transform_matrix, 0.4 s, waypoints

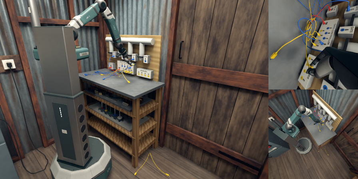R 516 -337 1030, 1 -71 -71, 86 37 -36, 1, tips 16 34 125, 16 56 126, 6 45 63. Base. Camera -915 -795 1325, 90 26 -35, 29 -96 1
matrix: -0.512 0.859 0.008 0.516 0.603 0.366 -0.709 -0.337 -0.612 -0.358 -0.706 1.030; gripper: 0.001; thumb: 0.016 0.034 0.125; index: 0.016 0.056 0.126; middle: 0.006 0.045 0.063
base: 0.000 0.000 0.000

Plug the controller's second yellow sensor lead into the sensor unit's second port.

matrix: -0.822 0.520 0.231 0.528 0.123 0.559 -0.820 -0.339 -0.555 -0.646 -0.523 1.024; gripper: 0.000; thumb: 0.017 0.054 0.117; index: 0.020 0.036 0.117
